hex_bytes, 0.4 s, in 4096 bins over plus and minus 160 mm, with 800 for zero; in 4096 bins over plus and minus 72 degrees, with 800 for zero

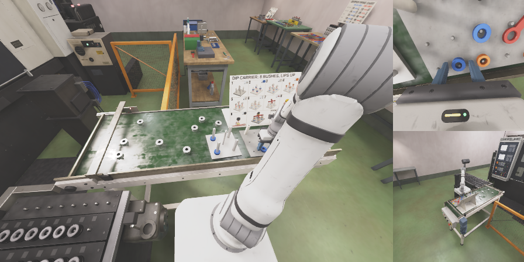R 355 570 391, 0 100 -1, 100 0 -2, 46. Base. Head -6 48. Camera 597, 0 74 67, 100 0 0

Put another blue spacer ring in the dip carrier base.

803805808800800800F1F800800800800800
